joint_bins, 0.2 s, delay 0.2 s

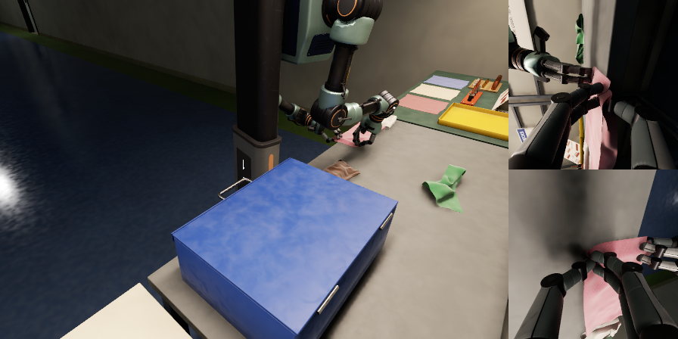R joints -10 -6 101 16 -90 -108, 371 -123 839, 3 37 -93, -30 89 34, 0, tips 0 -6 146, 12 5 147, -12 6 148. L joints -11 -5 67 85 -70 -122, 346 -23 839, 25 -95 -17, -5 17 -98, 0, tips 0 16 143, 12 6 143, -12 5 143. Torso joints 849. Base. Camera -695 -866 1458, 47 70 -54, 83 -55 0

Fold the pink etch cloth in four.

134 134 130 142 117 151 0 128 128 128 128 128 128 128 128 128 124 127 146 119 128 162 0 128 128 128 128 128 128 128 128 128 128 128 128 128
